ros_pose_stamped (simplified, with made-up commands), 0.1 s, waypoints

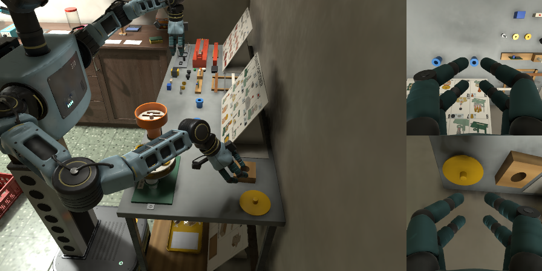R 662 -156 995, 60 10 -79, -16 99 1, 26, tips 18 -21 132, 19 21 131, -19 21 131, -19 -21 131. L 407 399 1146, 0 -1 -100, 1 100 -1, 15, tips 19 16 131, 19 -15 131, -19 -15 131, -19 15 131. Base. Camera 588 -749 1631, -5 77 -64, 100 6 0
right_pose: {position: {x: 0.6623, y: -0.1558, z: 0.9948}, orientation: {x: -0.074, y: 0.943, z: 0.028, w: 0.322}}
right_gripper: {position: 0.0259}
right_thumb: {thumb_x: 0.0185, thumb_y: -0.0210, thumb_z: 0.1315}
right_index: {index_x: 0.0186, index_y: 0.0211, index_z: 0.1309}
right_middle: {middle_x: -0.0186, middle_y: 0.0209, middle_z: 0.1315}
right_ring: {ring_x: -0.0186, ring_y: -0.0212, ring_z: 0.1312}
left_pose: {position: {x: 0.4066, y: 0.3993, z: 1.1456}, orientation: {x: 0.004, y: 1.000, z: -0.003, w: 0.001}}
left_gripper: {position: 0.0146}
left_thumb: {thumb_x: 0.0185, thumb_y: 0.0157, thumb_z: 0.1306}
left_index: {index_x: 0.0186, index_y: -0.0152, index_z: 0.1308}
left_middle: {middle_x: -0.0186, middle_y: -0.0154, middle_z: 0.1309}
left_ring: {ring_x: -0.0186, ring_y: 0.0152, ring_z: 0.1308}
base: {forward: 0.0000, left: 0.0000, turn_left: 0.000}

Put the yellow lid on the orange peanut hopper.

right_pose: {position: {x: 0.6958, y: -0.1697, z: 0.9605}, orientation: {x: -0.081, y: 0.943, z: 0.030, w: 0.322}}
right_gripper: {position: 0.0260}
right_index: {index_x: 0.0186, index_y: 0.0212, index_z: 0.1309}
right_middle: {middle_x: -0.0186, middle_y: 0.0210, middle_z: 0.1314}
left_pose: {position: {x: 0.4067, y: 0.3996, z: 1.1456}, orientation: {x: 0.005, y: 1.000, z: -0.003, w: 0.001}}
left_index: {index_x: 0.0186, index_y: -0.0157, index_z: 0.1309}
left_middle: {middle_x: -0.0186, middle_y: -0.0155, middle_z: 0.1308}
left_ring: {ring_x: -0.0186, ring_y: 0.0149, ring_z: 0.1309}
base: {forward: 0.0000, left: -0.0006, turn_left: 0.000}
